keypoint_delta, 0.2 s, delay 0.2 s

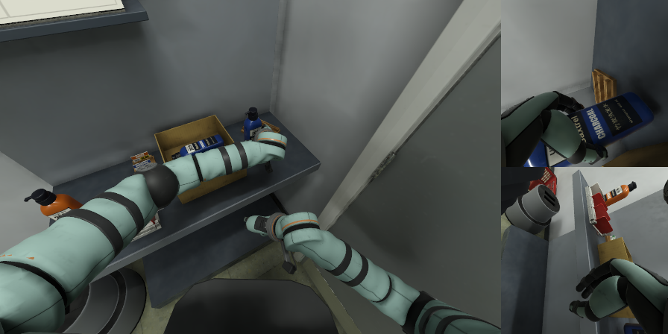R 20 561 213, 7 94 32, -95 -3 31, 15, tips 12 26 104, 18 53 105, 4 53 105. L 7 478 513, -64 58 51, -62 0 -78, 52, tips 14 -8 105, 18 -72 106, 3 -72 105. Base. Head 1 48. Camera 1421, 0 79 62, 100 0 0

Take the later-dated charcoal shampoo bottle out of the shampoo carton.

R500500500504500498496500501t500500500i500500500m500500500 L492517508515507514499507488t501459487i499530494m500517497 B500500500
